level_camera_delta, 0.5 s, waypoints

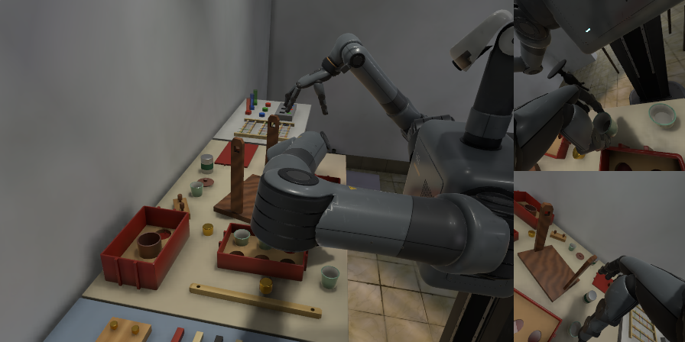R 173 367 1149, 0 100 0, -98 0 18, 96, tips 17 -13 122, 29 106 124, 6 107 125, -18 107 121. L 182 545 764, 0 100 0, -94 0 -33, 21, tips 15 -20 123, 26 -71 125, 6 -44 68, -13 -40 60. Base. Camera 636, 2 46 89, 100 -4 0

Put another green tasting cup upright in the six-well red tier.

R499500500 L390493468500500500485t503489499i499511497m500499496r500498497 B500500500
